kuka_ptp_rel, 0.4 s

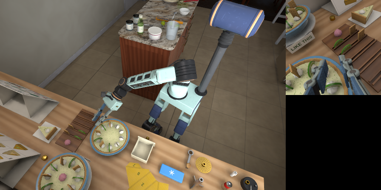R joints -26 40 -72 126 120 48 70, 562 -257 115, 76 -20 -61, -26 -97 -1, 28. Torso joints 300. Base. Camera 806 234 979, -51 -35 -78, -60 80 3

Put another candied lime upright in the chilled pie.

PTP_REL {A1 -6.41, A2 3.50, A3 1.81, A4 -3.79, A5 7.23, A6 -18.86, A7 12.45}
